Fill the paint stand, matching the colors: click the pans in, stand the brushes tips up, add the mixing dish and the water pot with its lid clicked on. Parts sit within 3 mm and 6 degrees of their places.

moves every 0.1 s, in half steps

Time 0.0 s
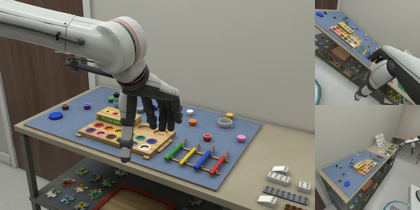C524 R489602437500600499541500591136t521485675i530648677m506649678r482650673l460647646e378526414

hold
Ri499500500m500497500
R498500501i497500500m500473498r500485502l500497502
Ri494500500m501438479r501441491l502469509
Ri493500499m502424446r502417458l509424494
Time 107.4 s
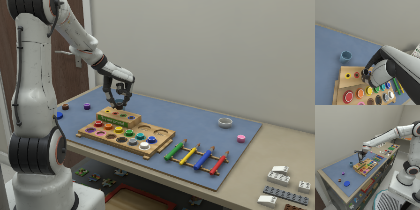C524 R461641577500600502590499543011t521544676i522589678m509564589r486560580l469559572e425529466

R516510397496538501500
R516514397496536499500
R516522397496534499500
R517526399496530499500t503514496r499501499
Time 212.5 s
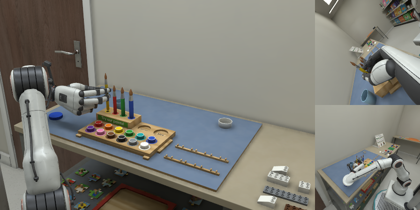C524 R446633586588511546546502411006t521551676i534578678m509579678r486560579l469559572e405591496

R501508498
R501508498
R501508498
R501508498
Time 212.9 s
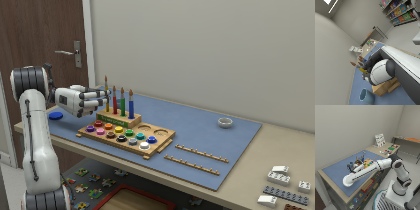C524 R446635586588511546546502411006t521551676i534578678m509579678r486560579l469559572e405592497

R501508498
R501508498t503518494i497490496r500501500
R501506498
R501506498
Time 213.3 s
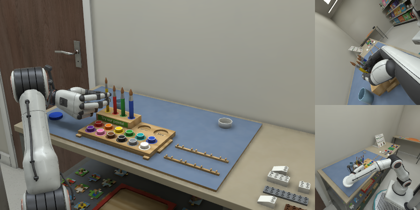C524 R446637586588511546546502411006t521551676i533578678m509579678r486561580l469559572e405592498

R501508498
R501508498
R501508498
R501508498
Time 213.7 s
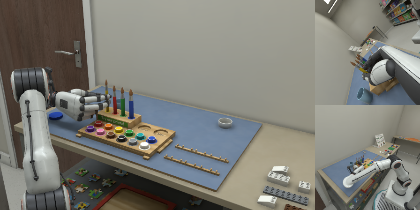C524 R446639586588511546546502411006t521551676i533578678m509579678r486561580l469559572e405593498

R501508498
R501508496
R501508498
R499508498
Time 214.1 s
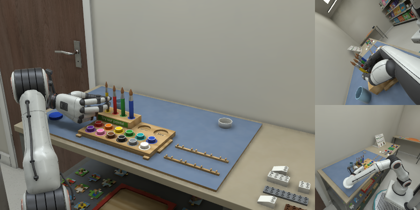C524 R446642586588511546546502411006t521551676i533579678m509579678r486561580l469559572e404594499

R501506498t502515496i498491497m500493497
R501504498t501506499i499496499m500497499
R501502498t500499500i500501500m500501500
Ri500501500
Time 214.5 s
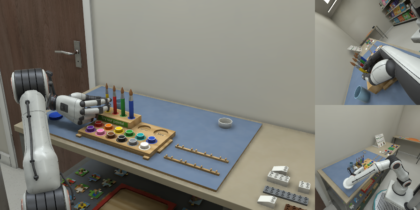C524 R446643586588511546546502411008t521550677i533579679m509580678r486561580l469559572e404594499

Rt500499500i500502500m500502500
Rt500498500i500502500m500502500
Rt500496500i500505500m500505500r500500501l500500501
Rt500495500i500507500m500506500r500498506l500500504
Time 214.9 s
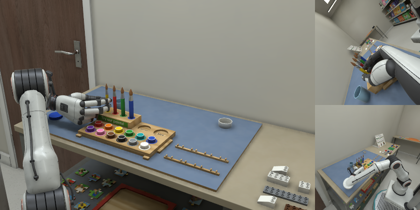C524 R446643586588511546546502411014t521547677i533582678m509583678r486561580l469560573e404594499

R501500498t500498500r500498505l501497507
Rr500497509l501498504
R494494493l501497505
R484488488r500499507l501498504
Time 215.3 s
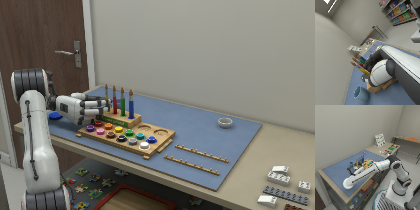C524 R445643586588511546546502411022t521545677i533588679m509587678r486557590l469557579e404594499

R475482484r500500503l501498504
R472480483r500500502l500500503
R477472484
R481462485t500499500m500501500r500500501
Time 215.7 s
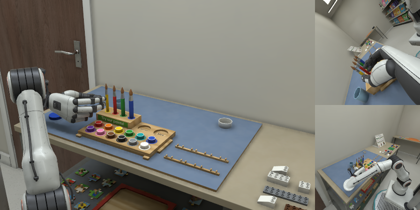C524 R439639583588511546546502411022t521545677i533588679m509587678r486557593l469555584e403592496

R489442482498498501500t500494500i500506500m500507500
R496424478496496501500t500488500i500512500m500512500
R516420475493494504500t500484500i500516500m500516500
R537428477487490506500t500483500i500517500m500517500
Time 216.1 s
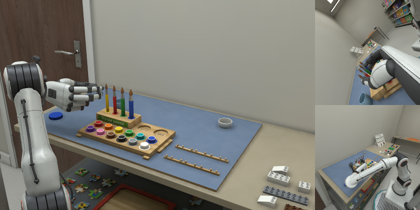C524 R439624579586515549549500413045t521533677i533600679m509600678r486557594l469555584e405585487

R567438480481486507500t500488500
R589442484476482509500
R600454487472480512500
R603466489472478512500
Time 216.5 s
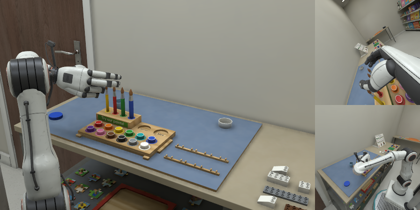C524 R456613576577530556561489421068t521522677i533611679m509611678r486557594l469555584e416577470

R600478492472478512500
R598484492472478512500
R594488495472478512500
R591492497472478512500
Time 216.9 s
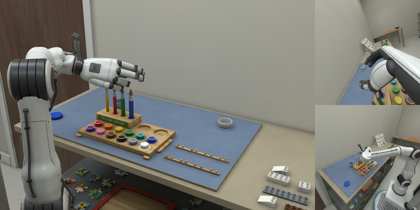C524 R477610575564549559575480436068t521522677i533611679m509611678r486557594l469555584e422573455

R591496498472478512500
R589498499472478512500
R590500501472478510500
R588504502472478510500
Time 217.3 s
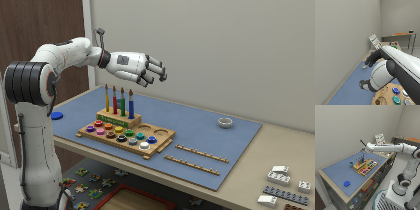C524 R495611575549567556586475455068t521522677i533611679m509611678r486557594l469555584e424573449

R588506502472478512500
R588508502472480512500
R590510503472480510500
R589512505472478510500
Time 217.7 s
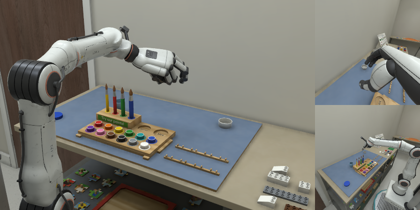C524 R514614576533583546594476476068t521522677i533611679m509611678r486557594l469555584e426573453

R592516507474478510500
R592520507474478510500
R594526508474478510500
R594530508474478510500
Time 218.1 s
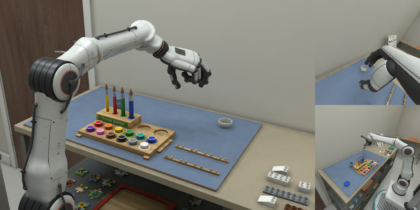C524 R533619577518593531598482498068t521522677i533611679m509611678r486557594l469555584e435576465

R596536508474478510500
R598542509472478510500
R595552510474480510500
R593560511478482509500
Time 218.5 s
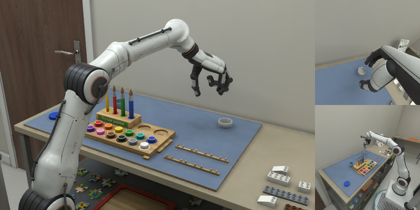C524 R553628578505599512598493517068t521522677i533611679m509611678r486557594l469555584e453586481

R583568507481484507500
R573578506487488506500
R555576503492494502500
R532564501
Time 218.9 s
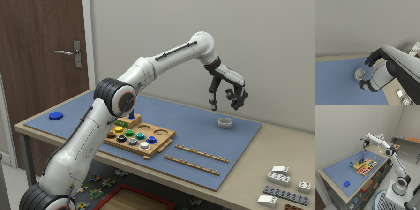C524 R568645578499600500596501527068t521522677i533611679m509611678r486557594l469555584e468600491

R513544500
R502530501
R500516500
R498506499
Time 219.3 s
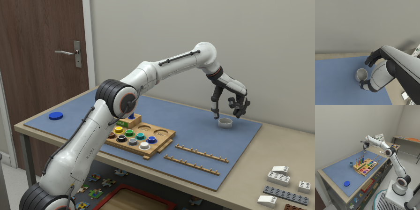C524 R571652579500600500596500527068t521522677i533611679m509611678r486557594l469555584e468600491

R498502499
hold
hold
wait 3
R496496499
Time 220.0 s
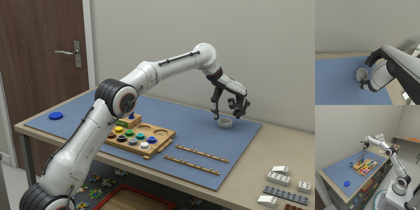C524 R570653579500600500596500526068t521522677i533611679m509611678r486557594l469555584e468600491

hold
hold
hold
R498506499
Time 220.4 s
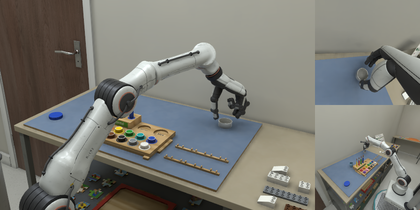C524 R570653579500600500596500526068t521522677i533611679m509611678r486557594l469555584e468600491

R496512501
R496518501
R498522499
R498520499
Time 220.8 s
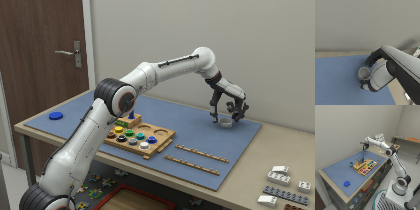C524 R570657579500600500596500527068t521522677i533611679m509611678r486557594l469555584e467599491

R498516499t500505500i500496500m500497500
R499508498t500507500i500494500m500494500
R499504498t500507500i500494500
Rt500505500i500493500m500494500
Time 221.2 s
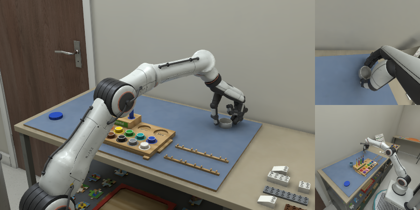C524 R570660579500600500596500526055t521528677i533605679m509606678r486557594l469555584e467599491

Rt500504500i500493500m500494500
Rt500504500i500493500m500494500
Rt500499500i500498500m500494500
Rt501504499i500497499m500499499
Rt501510498i500495498m500498498r500501496l501501497
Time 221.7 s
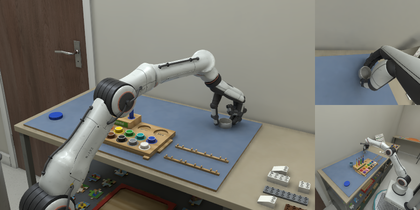C524 R570660579500600500596500526050t521528677i534599679m509600679r486557594l469555584e467599491

Rt501514497i500494498m500497498r500500496l501501496
Rt501512498i499494499r500500496
Rm500495499r499500496l501501497
R497492497i499493499r499500496l501501497
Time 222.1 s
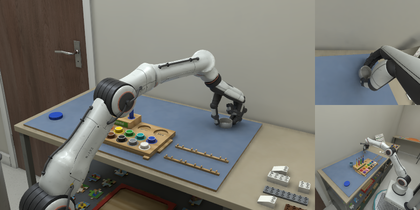C524 R570660579500600500596500526048t521531676i534600678m509601678r486557589l470557580e467599491

R493486496r500501496l501501497
R476476490r500501496l500501497
R460470485
R435466475r500501496l500501497
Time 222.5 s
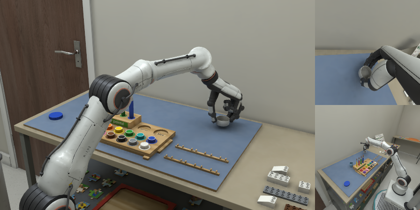C524 R565655577500600501596500526048t521531676i534600678m509601678r486558584l470558576e463595488

R413468467
R402470464r500501497l500501497
R400476463r499502498
R400484463
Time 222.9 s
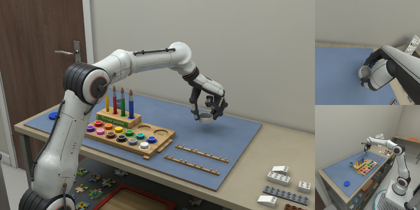C524 R545650570501600502596499526048t521531676i534600678m509601678r486559580l469559573e448582476

R401486462
R400490463
R400494463
R400498463497500503500
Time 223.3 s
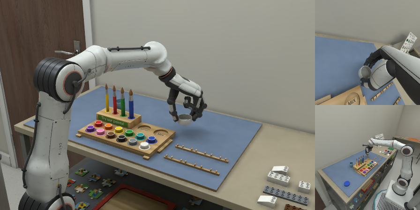C524 R523648562501600502596498526048t521531676i534600678m509601678r486560580l469560572e435575462

R402502464
R418510470
R441514476
R464516485
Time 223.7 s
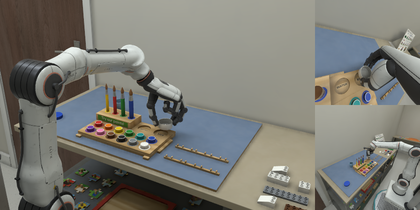C524 R506650556501600501596498526048t521531676i534599678m509601678r486560580l469560572e427573451

R481514493
R493512498
hold
R500502500
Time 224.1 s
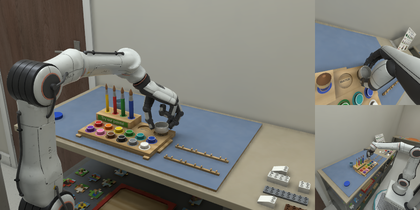C524 R503652555500600500596500526048t521531676i534599678m509601678r486560580l469560572e426573450

hold
hold
R499498498
hold
R499502496507500502500
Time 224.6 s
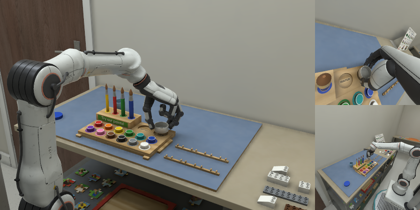C524 R503653555500600501596500527048t521531676i534599678m509601678r486560580l469560572e426573450

R500506494514500504500
R502508491516500504500
R500510492516500504500
R498510494
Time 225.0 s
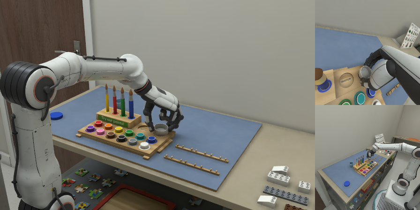C524 R503655554497599512596500527048t521531676i534599678m509601678r486560580l469560572e424573446

R499508498
R501506498
R501502496
R499498498495500497500
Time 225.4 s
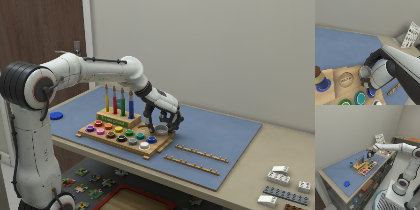C524 R503656554497599511596500527048t522531676i534600678m509601678r486560580l469560572e424573445

R499498502488500495500t500508499i499495499m500496499
R497498505486500496500t500503500i500498500m500499500
R499498504489500497500t500499500i500501500m500501500
Rt500499500
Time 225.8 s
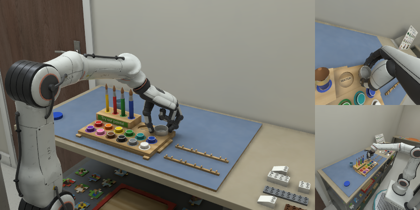C524 R503656555500600503596499527051t521529677i534601678m509602678r486560580l469560572e426573449

R500500500498500501500t500498500i500502500m500502500
Rt500498500i500503500m500503500
Rt500495500i500507500m500506500r500499502l500499502
R499498498i500507500m500506500r501496504l500500504
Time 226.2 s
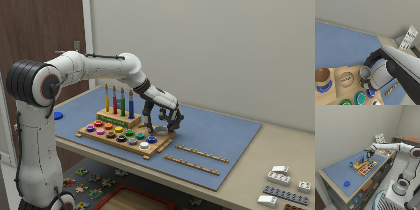C524 R503656554499600502596500527060t521525677i534606678m509607678r486559581l469559573e426573449

Rr500498508l500498505
Rt500499500r500499506l501497508
R501500498r500500504
Rr500500503l501500502
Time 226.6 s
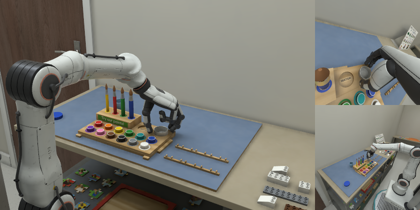C524 R503656554499600502596500527064t521523677i534609678m509609678r486557588l469556582e426573449

Rr500500503l501500502
Rr500500503l501500502
Rr500500503
R499494498r500500503l500499502
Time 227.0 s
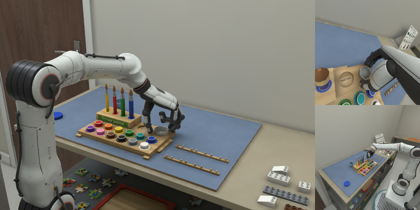C524 R503656554499600502596500527064t521523677i534609678m509609678r486557592l470556584e426573449

R499484498
R500466500
R500448500
R499430502t500501500m500499500
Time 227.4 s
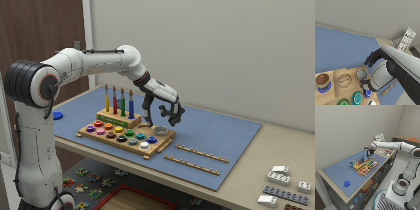C524 R503647554500600503596500526064t521523677i534609678m509609678r486557594l469555585e425573448

R495414506i499499500
R488404516
R479406527498500501500
R467416539
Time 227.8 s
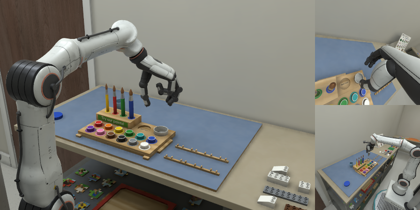C524 R499627559500600502597500526063t521524677i533608678m509608678r486557594l469555585e426573450

R458426550498498501500
R451440560
R445452568
R438466574498500501500
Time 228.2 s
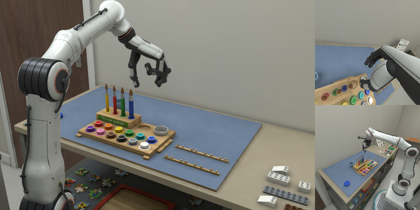C524 R490615570500600502596500527063t521524677i533608678m509608678r486557594l469555585e428574460

R437480577
R435496577
R435510577
R437524577
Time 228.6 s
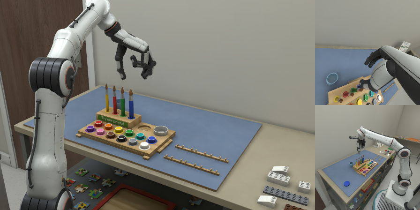C524 R474614589500600501597500526063t521524677i533608678m509608678r486557594l469555585e429578475

R440538572
R444552566
R450562558500498500500
R460574547
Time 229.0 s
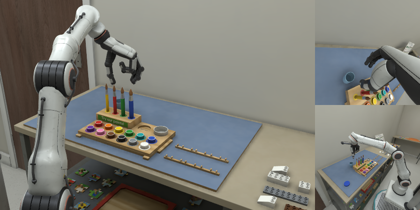C524 R462626604500600500596500527063t521524677i533608678m509608678r486557594l469555585e426584488

R469584536501500502500
R478582523
R491566511
R497548503
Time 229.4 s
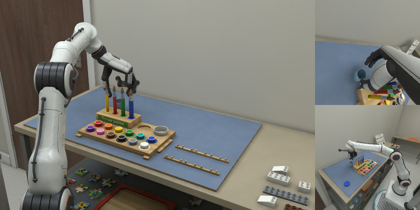C524 R458643609500600499596501527063t521524677i533608678m509608678r486557594l469555585e425586492

R499530498
R501516498
R501506498
hold
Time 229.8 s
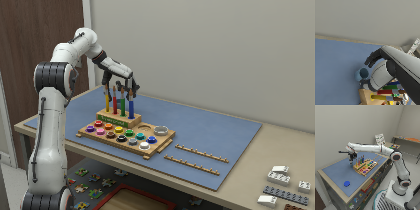C524 R458647609500600500596501527063t521524677i533608678m509608678r486557594l469555585e425586492

hold
R501498496
hold
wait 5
R502504499
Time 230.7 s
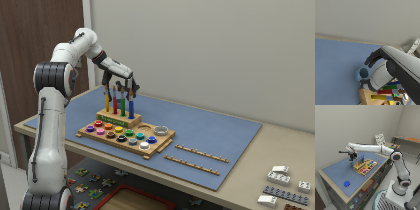C524 R458647609500600500596500527063t521524677i533608678m509608678r486557594l469555585e425586492

R502512499
R501520498
R501520496
R501518498
